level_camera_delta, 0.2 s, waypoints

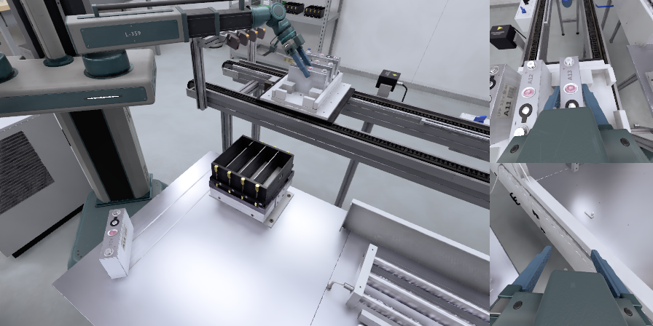R -632 430 194, 15 71 -68, -98 0 -22, 80. L 253 434 1014, 59 73 -35, -51 0 -86, 40. Camera 690, 1 67 75, 100 -2 0

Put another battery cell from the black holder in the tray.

R499504500500500500500 L499503500500500501460
